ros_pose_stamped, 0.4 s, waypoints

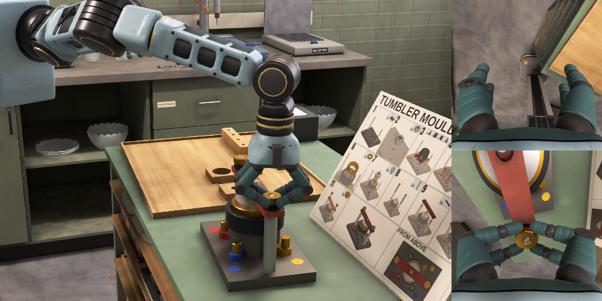R 150 -766 138, -1 0 -100, 75 -66 0, 7, tips 19 -12 107, 19 11 108, -19 11 108, -19 -12 108. L 453 114 247, 0 0 -100, 0 -100 0, 112, tips 19 66 131, 19 -66 131, -19 -66 131, -19 66 131. Base. Camera -579 -1435 576, 64 69 -32, 73 -68 1
right_pose: {position: {x: 0.1505, y: -0.7659, z: 0.1382}, orientation: {x: -0.912, y: -0.410, z: 0.003, w: 0.001}}
right_gripper: {position: 0.0069}
right_thumb: {thumb_x: 0.0186, thumb_y: -0.0120, thumb_z: 0.1074}
right_index: {index_x: 0.0186, index_y: 0.0111, index_z: 0.1077}
right_middle: {middle_x: -0.0186, middle_y: 0.0114, middle_z: 0.1080}
right_ring: {ring_x: -0.0186, ring_y: -0.0121, ring_z: 0.1079}
left_pose: {position: {x: 0.4528, y: 0.1140, z: 0.2472}, orientation: {x: -1.000, y: 0.000, z: 0.001, w: 0.001}}
left_gripper: {position: 0.1117}
left_thumb: {thumb_x: 0.0186, thumb_y: 0.0661, thumb_z: 0.1310}
left_index: {index_x: 0.0186, index_y: -0.0661, index_z: 0.1310}
left_middle: {middle_x: -0.0186, middle_y: -0.0661, middle_z: 0.1310}
left_ring: {ring_x: -0.0186, ring_y: 0.0661, ring_z: 0.1310}
base: {forward: 0.0000, left: 0.0000, turn_left: 0.000}

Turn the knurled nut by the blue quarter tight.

right_pose: {position: {x: 0.1500, y: -0.7661, z: 0.1392}, orientation: {x: -0.713, y: -0.701, z: 0.001, w: 0.001}}
right_gripper: {position: 0.0149}
right_thumb: {thumb_x: 0.0186, thumb_y: -0.0160, thumb_z: 0.1074}
right_index: {index_x: 0.0186, index_y: 0.0150, index_z: 0.1073}
right_middle: {middle_x: -0.0186, middle_y: 0.0155, middle_z: 0.1080}
right_ring: {ring_x: -0.0186, ring_y: -0.0149, ring_z: 0.1077}
left_pose: {position: {x: 0.4528, y: 0.1139, z: 0.2473}, orientation: {x: -1.000, y: 0.000, z: 0.001, w: 0.000}}
base: {forward: 0.0000, left: 0.0001, turn_left: 0.000}
